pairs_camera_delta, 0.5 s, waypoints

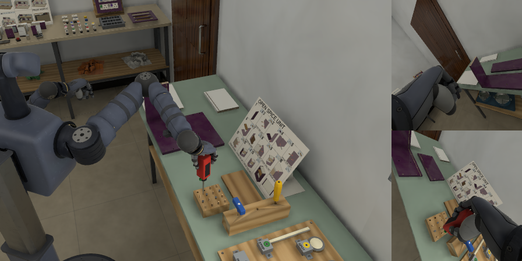R 18 125 1370, 0 78 63, 55 -52 65, 27, tips 15 25 124, 23 62 124, 1 74 126, -13 71 121, -28 65 109. L -480 -158 1633, 34 47 81, -42 85 -32, 0, tips 21 -44 80, 17 -48 124, 6 -43 74, -10 -40 66, -22 -39 60. Base. Camera 2086, 1 -78 -63

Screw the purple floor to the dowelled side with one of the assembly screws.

R: position x=+0 y=+22 z=+19 rotation rx=-0.5 ry=-0.1 rz=+0.0 grip=-15 thumb thumb_x=+3 thumb_y=+43 thumb_z=-21 index index_x=-3 index_y=-17 index_z=-7 middle middle_x=+4 middle_y=-25 middle_z=-10 ring ring_x=+2 ring_y=-11 ring_z=-3 little little_x=+0 little_y=+0 little_z=+0 | L: position x=+0 y=+0 z=+0 thumb thumb_x=+0 thumb_y=+0 thumb_z=+0 index index_x=+0 index_y=-1 index_z=+0 middle middle_x=+0 middle_y=+0 middle_z=+0 ring ring_x=+0 ring_y=+0 ring_z=+1 little little_x=+0 little_y=+0 little_z=+0 | base forward=+0 left=+0 turn_left=+0.0
